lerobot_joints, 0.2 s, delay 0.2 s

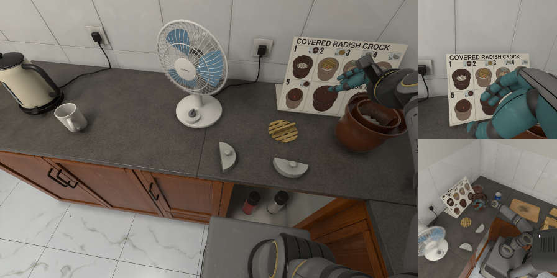R joints 7 -23 -16 118 27 32 9, 454 -91 334, 47 45 -76, 78 -62 12, 34, tips 13 18 104, 18 64 105, 3 67 105. Torso joints 484. Base. Camera 12 169 643, 59 9 -80, 15 -99 0
{"j1.pos": 7.2, "j2.pos": -22.8, "j3.pos": -16.1, "j4.pos": 118.0, "j5.pos": 27.3, "j6.pos": 32.5, "j7.pos": 8.6, "grip.pos": 43, "thumb_x.pos": 13.1, "thumb_y.pos": 18.4, "thumb_z.pos": 104.1, "index_x.pos": 17.7, "index_y.pos": 63.6, "index_z.pos": 105.2, "middle_x.pos": 3.5, "middle_y.pos": 67.2, "middle_z.pos": 104.9, "t1.pos": 484.4, "forward.pos": 0.0, "left.pos": 0.0, "turn_left.pos": 0.0}

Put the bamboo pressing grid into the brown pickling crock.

{"j1.pos": -0.6, "j2.pos": -11.3, "j3.pos": -22.1, "j4.pos": 113.3, "j5.pos": 29.9, "j6.pos": 36.0, "j7.pos": -11.2, "grip.pos": 49, "thumb_x.pos": 13.2, "thumb_y.pos": 13.2, "thumb_z.pos": 104.0, "index_x.pos": 17.7, "index_y.pos": 65.8, "index_z.pos": 105.2, "middle_x.pos": 3.5, "middle_y.pos": 65.3, "middle_z.pos": 104.9, "t1.pos": 484.4, "forward.pos": -0.1, "left.pos": -0.1, "turn_left.pos": 0.0}
